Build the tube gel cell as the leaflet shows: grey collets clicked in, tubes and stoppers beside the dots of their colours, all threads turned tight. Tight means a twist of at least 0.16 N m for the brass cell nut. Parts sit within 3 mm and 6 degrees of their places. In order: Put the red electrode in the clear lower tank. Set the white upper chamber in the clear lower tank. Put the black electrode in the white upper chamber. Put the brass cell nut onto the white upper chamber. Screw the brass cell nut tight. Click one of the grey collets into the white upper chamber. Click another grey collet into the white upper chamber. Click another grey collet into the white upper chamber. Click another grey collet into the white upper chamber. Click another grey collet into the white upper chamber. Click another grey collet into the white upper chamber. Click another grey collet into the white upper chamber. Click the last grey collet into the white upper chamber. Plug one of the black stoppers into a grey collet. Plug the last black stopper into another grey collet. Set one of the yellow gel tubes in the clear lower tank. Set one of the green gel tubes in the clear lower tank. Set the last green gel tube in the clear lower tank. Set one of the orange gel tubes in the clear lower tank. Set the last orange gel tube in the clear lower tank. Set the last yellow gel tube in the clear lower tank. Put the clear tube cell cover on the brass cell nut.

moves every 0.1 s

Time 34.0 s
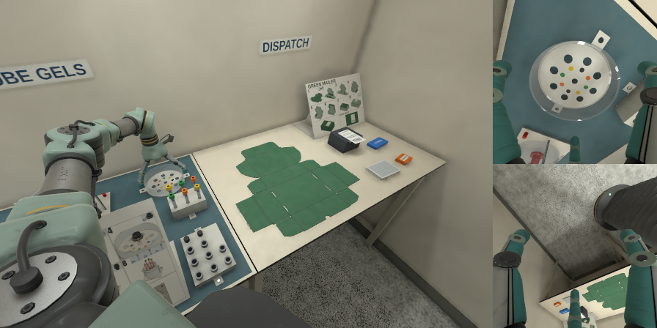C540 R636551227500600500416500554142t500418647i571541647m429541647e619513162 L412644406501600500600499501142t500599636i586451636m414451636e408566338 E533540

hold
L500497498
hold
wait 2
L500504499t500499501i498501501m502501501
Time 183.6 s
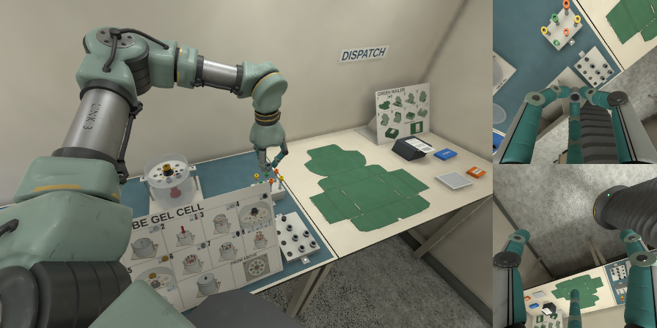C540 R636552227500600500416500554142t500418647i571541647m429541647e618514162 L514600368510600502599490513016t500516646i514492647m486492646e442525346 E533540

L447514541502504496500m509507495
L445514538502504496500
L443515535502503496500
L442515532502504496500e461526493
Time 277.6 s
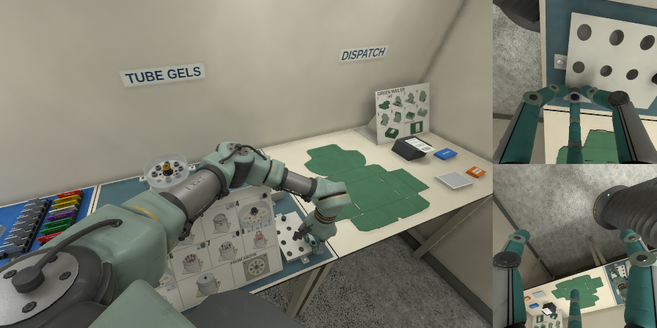C540 R635551227500600500416500554142t500418647i571541647m429541647e618514162 L556663340500600500415500552021t500518647i516490647m483490647e490580343 E533540

Lt500494500i495503500m504503500
Lt500498499i498502499m502501499
Lt500495497i494504496m506504497
Lt500492495i490506493m510506494
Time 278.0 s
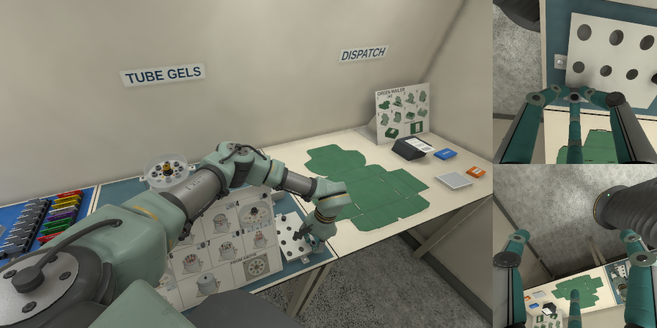C540 R635551227500600500416500554142t500418647i571541647m429541647e618514162 L556663340500600500415500552018t500516647i515491647m484491647e490580343 E533540

Lt500491496i488507494m511506494
Li489506494
L499493499t500492496
L499485499
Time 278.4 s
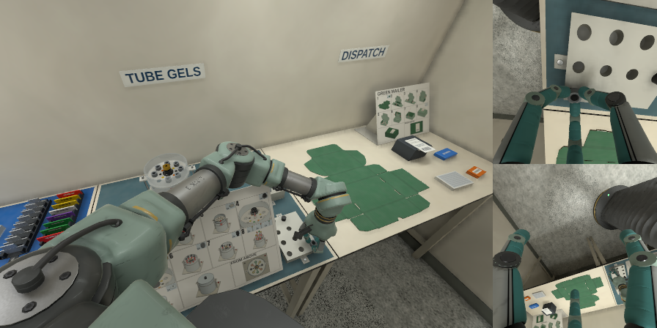C540 R635551227500600500416500554142t500418647i571541647m429541647e618514162 L556663340500600500415500552016t500515646i514492646m485492646e490580343 E533540

L498473500
L497463501
L494451504500499500500
L490442508499498501500
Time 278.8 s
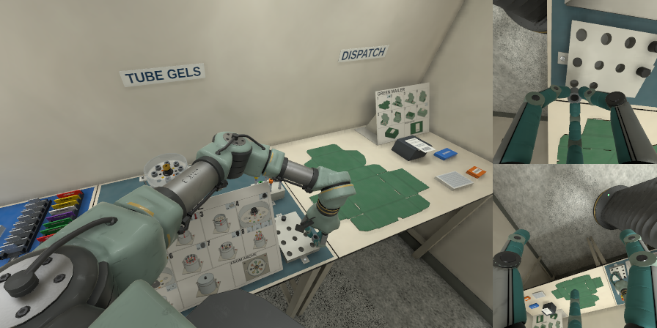C540 R635551227500600500416500554142t500418647i571541647m429541647e618514162 L556652340500600500415500552016t500515646i514492646m485492646e488573346 E533540

L482438514499495501500
L475441520498493501500
L465451529498491501500
L458462536497489501500
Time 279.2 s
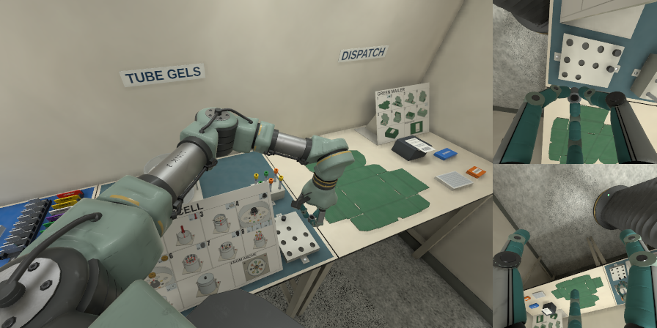C540 R635551227500600500416500554142t500418647i571541647m429541647e618514162 L549632346499600499411500546016t500515646i514492646m485492646e479560350 E533540

L452474540497487501500
L449483542496486501500
L447489542496486502500
L445491541496486502500
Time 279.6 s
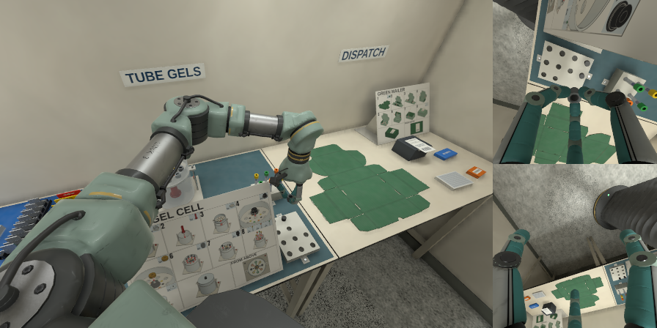C540 R635551227500600500416500554142t500418647i571541647m429541647e618514162 L532625360499600494405501532016t500515646i514492646m485492646e464555353 E533540

L444491539497485503500
L442490537497485503500
L441490534497485503500
L439490531497485503500
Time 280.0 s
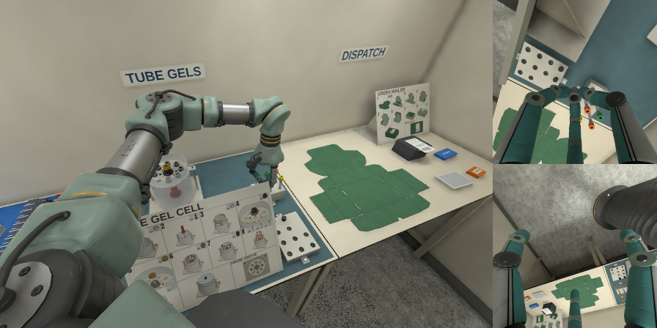C540 R636551227500600500416500554142t500418647i571541647m429541647e618514162 L513622373497599490401499514016t500515646i514492646m485492646e450553353 E533540

L438490528497485503500
L437490526497485503500
L436491523497485503500
L435491521497485504500m512505495
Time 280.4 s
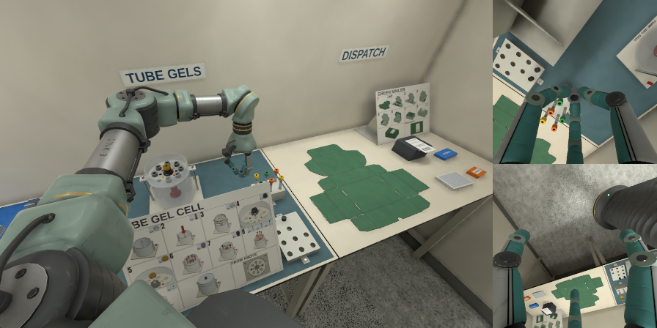C540 R636551227500600500416500554142t500418647i571541647m429541647e618514162 L492619382496599485400496496016t500515646i514492646m485492646e437551351 E533540

L434490517497485504500
L433490514497485504500e471490491
L433490511497485504500e471493490
L433490509497485504500e473494490
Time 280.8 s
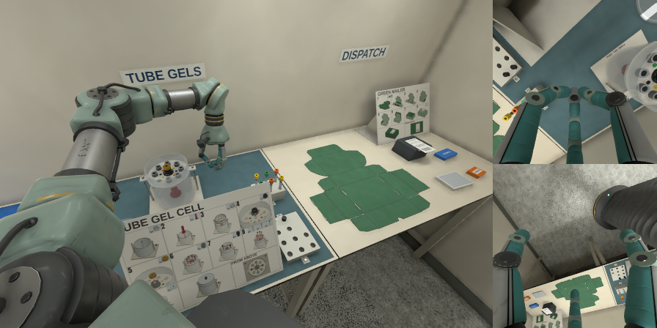C540 R636551227500600500416500554142t500418647i571541647m429541647e619514162 L469617388495598480403491479016t500515646i514492646m485491647e425549347 E533540

L432491506497485505500e474495489
L432491503497486505500e475496489
L432491500497486505500
L433492498498486505500
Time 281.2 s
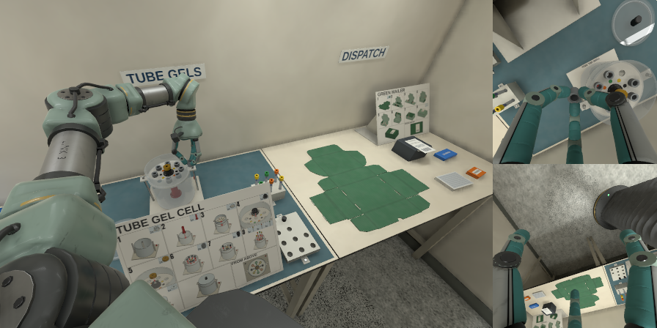C540 R636552227500600500416500554142t500418647i571541647m429541647e619514162 L446614389494597476408485463016t500515646i514492646m485491647e415548343 E533540

L433495497498486505500
L435500496498487505500
L444509496498489504500
L457516497498492504500
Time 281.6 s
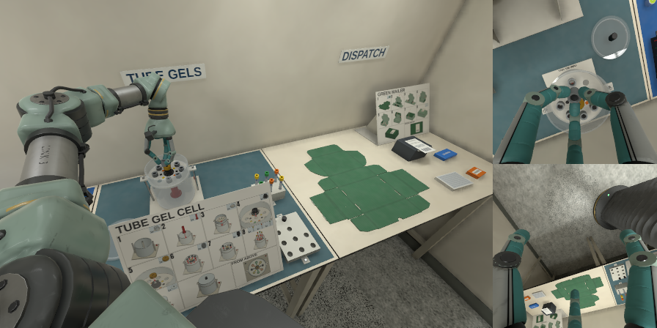C540 R636552227500600500416500554142t500418647i571541647m429541647e619514162 L424614388493596472416479449016t500515646i514492646m485491647e407548338 E533540

L474519498499495502500
L487516499i489505495m512506494
L496509499
L499503499
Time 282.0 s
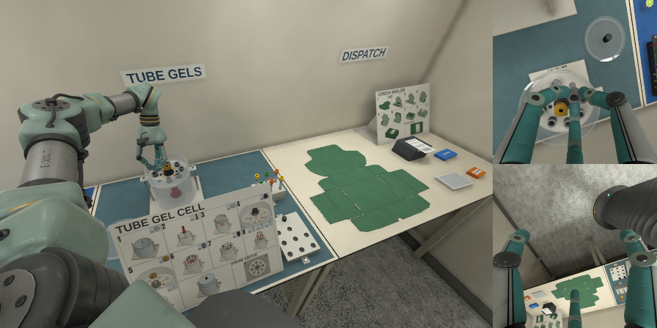C540 R636552227500600500416500554142t500418647i571541647m429541647e619514162 L418620388493595471419477446016t500515646i514491646m485491646e407551337 E533540

hold
hold
hold
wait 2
L501499498
